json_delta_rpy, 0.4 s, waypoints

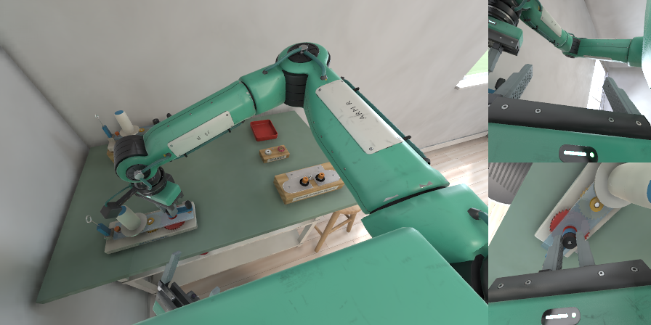R 422 106 76, 0 0 -100, 63 78 0, 21. L 239 55 97, 48 -52 70, -80 -59 11, 110. Base. Head -17 48. Camera 128 -22 546, 64 -20 -74, -29 -96 0

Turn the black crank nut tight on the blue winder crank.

{"right": {"position": {"x": 0.9, "y": 0.4, "z": 0.2}, "rotation": {"roll": 0.4, "pitch": -0.1, "yaw": -0.5}, "grip": 0.28}, "left": {"position": {"x": 0.1, "y": -0.1, "z": 0.0}}, "base": {"forward": 0.0, "left": -0.1, "turn_left": 0.0}, "head": {"pan": 0.1, "tilt": 0.0}}
